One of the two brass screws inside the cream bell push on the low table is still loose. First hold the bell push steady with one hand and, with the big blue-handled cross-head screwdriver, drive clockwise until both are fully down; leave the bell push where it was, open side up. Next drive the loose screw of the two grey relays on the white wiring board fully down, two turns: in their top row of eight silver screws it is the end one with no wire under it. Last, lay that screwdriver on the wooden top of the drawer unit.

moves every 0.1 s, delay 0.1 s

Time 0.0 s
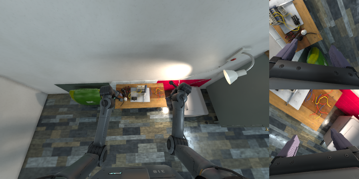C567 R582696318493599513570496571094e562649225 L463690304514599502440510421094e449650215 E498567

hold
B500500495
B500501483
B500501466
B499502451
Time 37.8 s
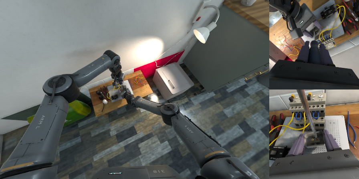C567 R467716342455559567583500556055e550626267 L469677341502600500406502535030e429584284 E498567

L499511498501547500500
L499511498500554500500e506492502
L500512498500556500500e507491502
L500512497501557500500e505493503
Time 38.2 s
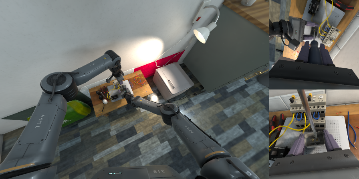C567 R466715342455559567583500556055e550626267 L469676341502600499450502586030e429580285 E498567

L500513496501557500500e504493501
L499512496500557500500
L499513496500557501500
L499513497500557501500
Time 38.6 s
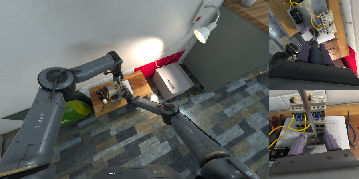C567 R466715342455559567583500555055e550626267 L469676341501600498541501591030e433572287 E498567

L499513497500558500500
L498513496500558500500e503503500
L498513496501558501500e500508500
L498513497501557501500e501507500
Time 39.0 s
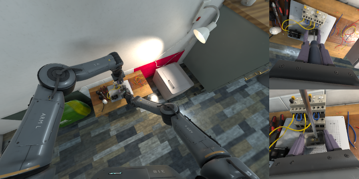C567 R466715342455559568584500555055e550626267 L469676341500600499595500530030e434570287 E498567

L498513497500557501500e502507499
L498513497500558501500e502507500
L498513497500559501500e501508500
L497513497501558501500e498506500
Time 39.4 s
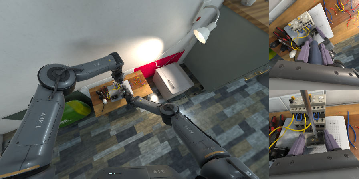C567 R466715342456558568584500554055e549626267 L469676341499600499591500459030e434570287 E498567

L497513498501558501500e500505501
L497513498501558501500e499506500
L498513498501555501500e500506500
L498513498501535501500
